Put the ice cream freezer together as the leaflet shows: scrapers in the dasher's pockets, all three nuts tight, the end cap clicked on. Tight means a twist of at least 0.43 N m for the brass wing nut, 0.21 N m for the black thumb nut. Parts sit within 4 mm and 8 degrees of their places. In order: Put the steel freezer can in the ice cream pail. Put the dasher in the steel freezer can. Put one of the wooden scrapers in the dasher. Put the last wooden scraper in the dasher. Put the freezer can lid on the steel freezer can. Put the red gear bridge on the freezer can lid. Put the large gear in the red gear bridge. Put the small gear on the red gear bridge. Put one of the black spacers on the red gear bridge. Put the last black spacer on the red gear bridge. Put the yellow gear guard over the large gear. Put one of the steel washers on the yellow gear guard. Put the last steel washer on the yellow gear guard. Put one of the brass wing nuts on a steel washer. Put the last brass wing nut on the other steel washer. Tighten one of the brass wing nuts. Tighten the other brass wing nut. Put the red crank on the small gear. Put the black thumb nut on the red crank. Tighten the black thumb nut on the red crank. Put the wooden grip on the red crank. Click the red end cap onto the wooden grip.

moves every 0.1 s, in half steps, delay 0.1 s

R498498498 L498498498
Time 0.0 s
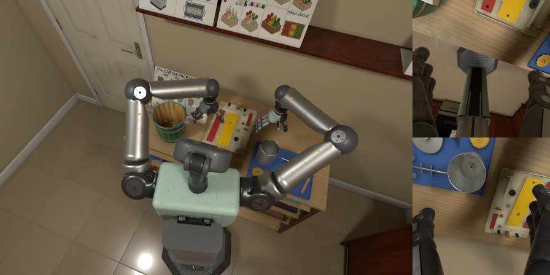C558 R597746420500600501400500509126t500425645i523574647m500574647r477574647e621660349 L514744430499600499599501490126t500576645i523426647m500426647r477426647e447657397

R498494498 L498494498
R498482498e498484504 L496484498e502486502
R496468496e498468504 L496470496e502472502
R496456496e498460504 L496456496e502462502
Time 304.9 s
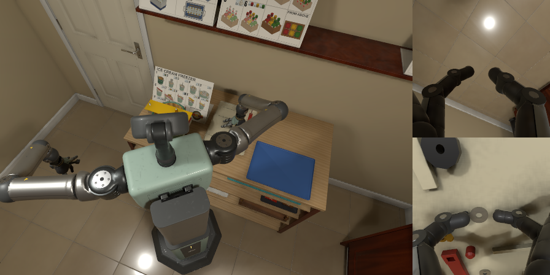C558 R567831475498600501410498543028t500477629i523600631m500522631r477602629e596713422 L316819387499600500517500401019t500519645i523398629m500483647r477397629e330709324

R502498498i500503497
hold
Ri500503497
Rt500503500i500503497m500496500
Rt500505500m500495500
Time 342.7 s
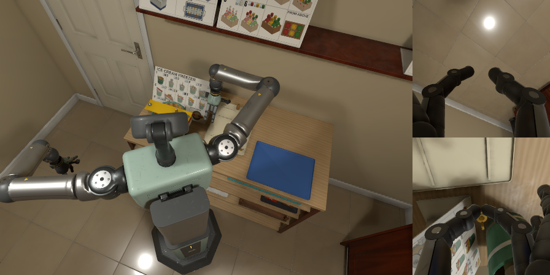C558 R519774473498600494464493407000t500491644i523579645m500507646r477579645e576683436 L316819387499600500517500401019t500519645i523398629m500483647r477397629e330710324

R410446473e434444519
R410450469e436454517
R410456465e436464515
R418466461e436462509
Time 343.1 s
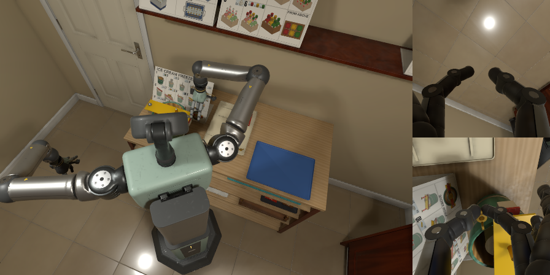C558 R498763467498600494464494407000t500491644i523579645m500507646r477579645e562672440 L316819387499600500517500401019t500519645i523398629m500483647r477397629e330710324

R430478461e442462505
R452488471
R478498482
R496502492
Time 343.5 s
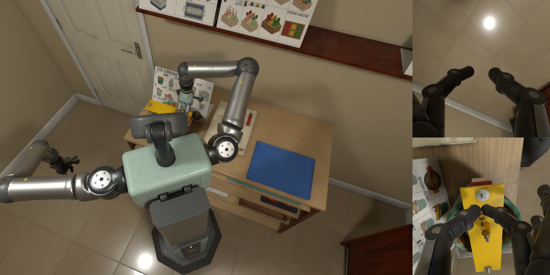C558 R484759460498600494464494407000t500491644i523579645m500507646r477579645e554666440 L316819387500600500517500401019t500519645i523398629m500483647r477397629e330709324

R504500498
hold
hold
hold
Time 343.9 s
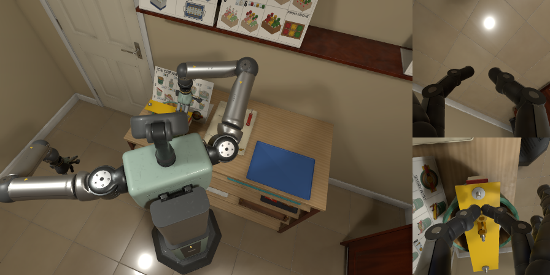C558 R484759459498600493464493407000t500491644i523579645m500507646r477579645e553667441 L316819387499600500517500401019t500519645i523398629m500483647r477397629e330709324

hold
hold
R506500498
hold
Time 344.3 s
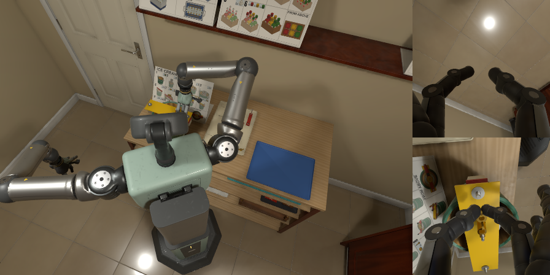C558 R484759459498600493464493407000t500491644i523579645m500507646r477579645e553667440 L316819387500600500517500401019t500519645i523398629m500483647r477397629e330709324

hold
hold
R520516494
R536530490500500502500
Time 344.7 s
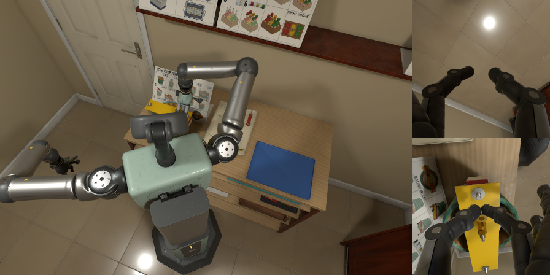C558 R485761459498600493464493407000t500491644i523579645m500507646r477579645e555668440 L316819387500600500517500401019t500519645i523398629m500483647r477397629e330709324

R528522492
R512506496
hold
hold
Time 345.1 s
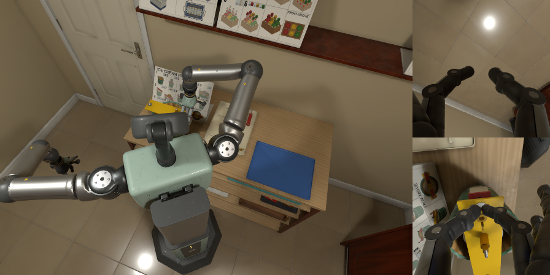C558 R489764458497600493464493407000t500491644i523579645m500507646r477579645e558670440 L316819387499600500517500401019t500519645i523398629m500483647r477397629e330709324

hold
hold
R504502498
R504504498
